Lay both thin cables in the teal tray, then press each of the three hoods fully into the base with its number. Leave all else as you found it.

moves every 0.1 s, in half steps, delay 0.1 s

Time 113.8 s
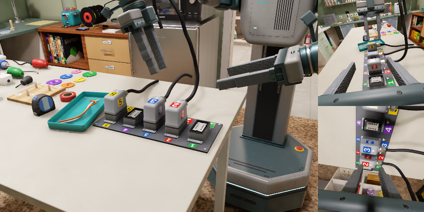C526 R491562443534591478546505589056e487498545 L535560412416534543545500589090e659557433

R403482613480500495500
R403482613480500495515
R403484613482500496500
R403484613481500498500e461524614
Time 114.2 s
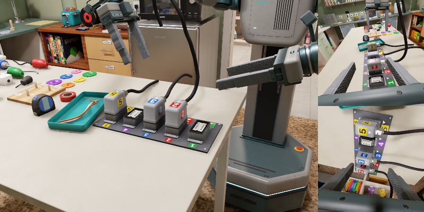C526 R475559460536587467546513588099e476500567 L535560412416534543545500589090e659557433

R405484610481498498500e470522603
R409484605482498496500 L504498502
R426488589484500497500
R446490567488500497500
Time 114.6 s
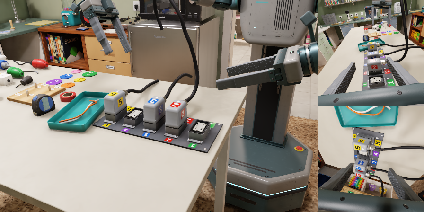C526 R460557478538583459546521586099e471504584 L535560412416534543545500589090e659557433

R468494540
hold
hold
hold
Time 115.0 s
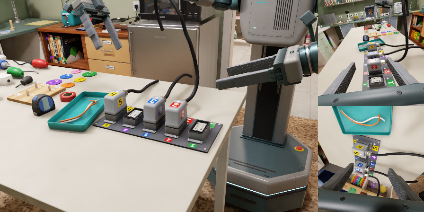C526 R454556484539581455547524585099e471505588 L535560412416534543545500589090e659557433

hold
hold
hold
hold
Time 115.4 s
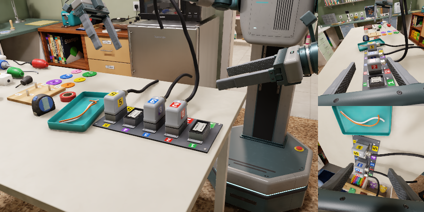C526 R454556484539581456547524585099e471505588 L535560412416534543545500589090e659557433

hold
hold
R504496502
hold
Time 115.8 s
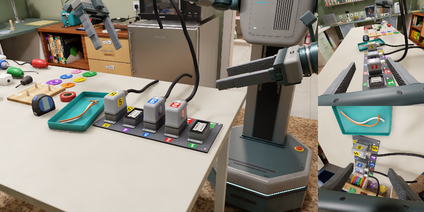C526 R454556484539581456547524585099e471505588 L535560412416534543545500589090e659557433

hold
hold
hold
hold
